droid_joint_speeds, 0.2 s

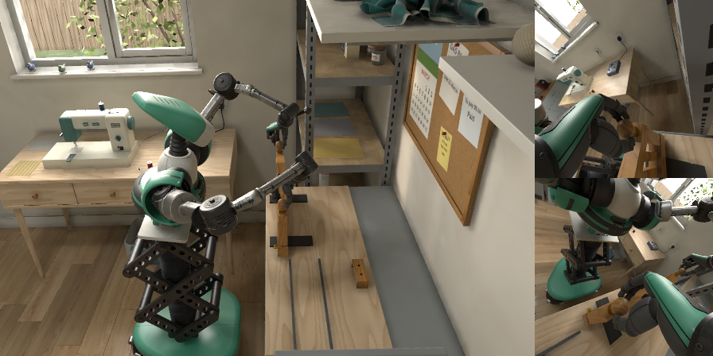R joints 123 49 -98 86 143 -101 -84, 445 -182 257, -1 -1 -100, -63 78 -1, 33, tips 15 23 124, 24 70 126, 6 71 126, -10 40 66, -21 39 59. L joints 153 33 -137 96 121 -114 161, 443 269 253, 0 0 -100, 53 -85 0, 32, tips 15 -23 124, 23 -70 125, 6 -70 125, -10 -40 66, -21 -39 60. Torso joints 220. Base. Camera 425 -1531 1185, -2 85 -52, 100 1 -3

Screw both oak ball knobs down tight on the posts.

[0.05, 0.32, 0.01, 0.32, -0.08, 0.48, 0.67, 0.69, 0.001, 0.009, 0.005, -0.004, 0.019, 0.000, 0.000, 0.007, 0.001, 0.000, 0.000, 0.000, 0.000, 0.000, 0.000, 0.07, 0.12, 0.11, 0.28, -0.36, 0.10, -0.52, 0.73, 0.001, -0.015, 0.000, 0.001, 0.013, 0.000, 0.005, 0.013, 0.000, 0.000, 0.000, 0.000, 0.000, 0.000, 0.000, 0.000, 0.000, 0.000, 0.00]
